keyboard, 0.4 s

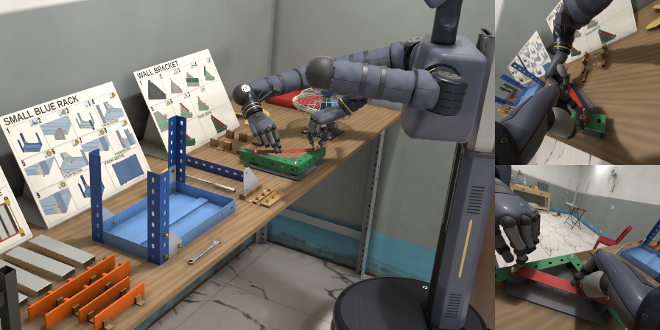R 141 785 1970, 45 87 -17, 17 -27 -95, 0, tips 9 54 118, 18 43 123, 6 46 62, -10 43 56, -22 42 51. L 265 765 2013, -14 99 -1, 99 14 6, 5, tips 15 -33 124, 15 -62 125, 6 -43 73, -10 -40 66, -22 -39 59. Base. Camera 1638, 2 39 92, 100 -5 0

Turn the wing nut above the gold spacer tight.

R> thumb -2 -12 7 index -2 11 7 middle 0 2 -3 ring 0 1 -2 little 0 1 -2 L> a1 f7 s1 e17 z3 thumb -1 6 1 index 0 -5 3 middle 0 0 2 ring 0 1 2 little 1 1 2
